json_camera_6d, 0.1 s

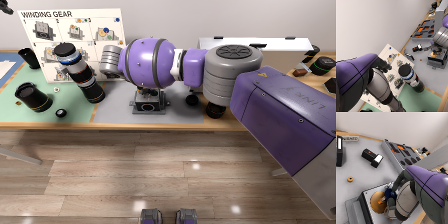R -70 -90 583, 0 54 84, 80 -51 33, 10, tips 18 28 106, 19 62 107, 6 44 69, -10 41 60. L -421 -208 311, 0 54 84, -50 73 -47, 96, tips 15 12 123, 21 -106 124, 4 -106 125, -13 -107 122. Base. Head 0 57. Camera 522, 0 -54 -84
{"right": {"position": [-0.070, -0.090, 0.583], "rotation": [-0.603, -0.670, 0.434, 0.798, -0.506, 0.328], "gripper": 0.010, "thumb": [0.018, 0.028, 0.106], "index": [0.019, 0.062, 0.107], "middle": [0.006, 0.044, 0.069], "ring": [-0.010, 0.041, 0.060]}, "left": {"position": [-0.421, -0.208, 0.311], "rotation": [0.864, 0.422, -0.273, -0.503, 0.726, -0.470], "gripper": 0.096, "thumb": [0.015, 0.012, 0.123], "index": [0.021, -0.106, 0.124], "middle": [0.004, -0.106, 0.125], "ring": [-0.013, -0.107, 0.122]}, "base": [0.000, 0.000, 0.000], "head": [0.000, 0.996]}

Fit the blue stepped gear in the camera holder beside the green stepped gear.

{"right": {"position": [-0.070, -0.092, 0.580], "rotation": [-0.603, -0.670, 0.434, 0.798, -0.506, 0.327], "gripper": 0.009, "thumb": [0.018, 0.030, 0.106], "index": [0.018, 0.064, 0.108], "middle": [0.006, 0.044, 0.072], "ring": [-0.010, 0.041, 0.063]}, "left": {"position": [-0.421, -0.208, 0.311], "rotation": [0.864, 0.422, -0.273, -0.503, 0.726, -0.470], "gripper": 0.096, "thumb": [0.015, 0.012, 0.123], "index": [0.021, -0.106, 0.124], "middle": [0.004, -0.106, 0.125], "ring": [-0.013, -0.107, 0.122]}, "base": [0.000, 0.000, 0.000], "head": [0.002, 0.996]}
